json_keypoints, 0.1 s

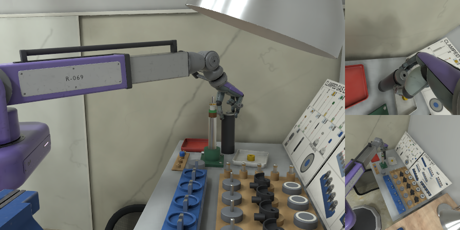R 735 369 136, 0 0 -100, 90 43 0, 43, tips 14 18 122, 23 76 123, 6 76 123, -8 29 64, -17 31 56. Camera 409 -803 392, 10 97 -21, 99 -10 -1
{"arm": {"points": [734.1, 368.6, 255.6, 705.9, 355.2, 135.5, 763.1, 382.4, 135.7], "thumb": [14.4, 17.6, 121.9], "index": [23.4, 75.6, 122.9], "middle": [6.3, 76.2, 122.8], "ring": [-7.6, 28.6, 64.2], "little": [-16.7, 30.5, 56.1]}}

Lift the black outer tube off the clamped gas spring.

{"arm": {"points": [734.1, 369.0, 253.7, 706.2, 355.8, 133.6, 762.1, 382.4, 133.7], "thumb": [14.4, 16.6, 122.0], "index": [23.4, 76.6, 122.9], "middle": [6.3, 77.2, 122.8], "ring": [-7.8, 28.8, 63.5], "little": [-15.9, 30.7, 57.7]}}
